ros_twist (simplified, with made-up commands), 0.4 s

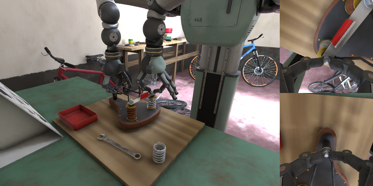R 455 -269 87, 1 0 -100, -99 -13 -1, 7, tips 0 -13 129, 23 89 139, 0 12 130, -23 89 139. L 415 -91 117, -1 -1 -100, 39 -92 0, 8, tips 0 14 128, 23 -90 139, 0 -12 131, -23 -90 139. Base. Camera 891 248 368, -70 -59 -40, -65 76 0

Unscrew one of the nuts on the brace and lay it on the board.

right_twist: {linear: {x: -0.002, y: -0.001, z: 0.000}, angular: {x: -0.01, y: -0.01, z: 0.90}}
right_gripper: {position: 0.000}
right_thumb: {thumb_x: 0.000, thumb_y: 0.000, thumb_z: 0.000}
right_index: {index_x: 0.000, index_y: -0.006, index_z: 0.004}
right_middle: {middle_x: 0.000, middle_y: 0.002, middle_z: 0.000}
right_ring: {ring_x: 0.000, ring_y: -0.006, ring_z: 0.004}
left_twist: {linear: {x: 0.002, y: 0.000, z: 0.000}, angular: {x: 0.00, y: 0.00, z: 1.73}}
left_gripper: {position: 0.000}
left_thumb: {thumb_x: 0.000, thumb_y: -0.001, thumb_z: 0.000}
left_index: {index_x: 0.000, index_y: 0.007, index_z: 0.002}
left_middle: {middle_x: 0.000, middle_y: 0.000, middle_z: 0.000}
left_ring: {ring_x: 0.000, ring_y: 0.005, ring_z: 0.004}
cmd_vel: {linear: {x: 0.000, y: 0.000}, angular: {z: 0.000}}
